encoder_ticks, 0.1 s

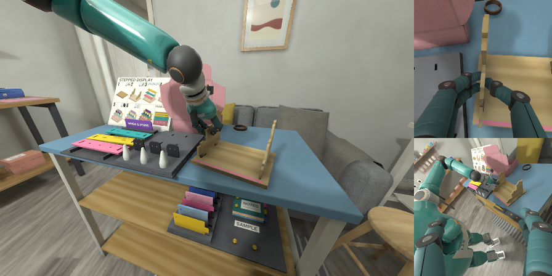R joints 70 62 -13 111 125 -82 96, 382 -94 412, -8 83 -55, 88 -21 -43, 126, tips 0 -75 146, 12 74 147, -12 74 147. L joints 84 88 -94 123 -137 60 1, 489 379 85, 54 21 -82, 30 -95 -5, 0, tips 0 9 145, 12 -8 146, -12 -8 146. Torso joints 468. Base. Head 46 23. Camera 172 67 253, 64 66 -40, 72 -70 0
2846,2748,1897,3310,3465,1116,3145,126,0,-75,146,12,74,147,-12,74,147,3005,3049,976,3448,489,2727,2062,0,0,9,145,12,-8,146,-12,-8,146,468,0,0,2048,2570,2314

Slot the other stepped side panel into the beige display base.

2846,2748,1897,3310,3465,1116,3145,126,0,-75,146,12,74,147,-12,74,147,2999,3045,975,3445,481,2725,2068,0,0,-12,133,12,9,138,-12,8,138,468,0,0,2048,2569,2314
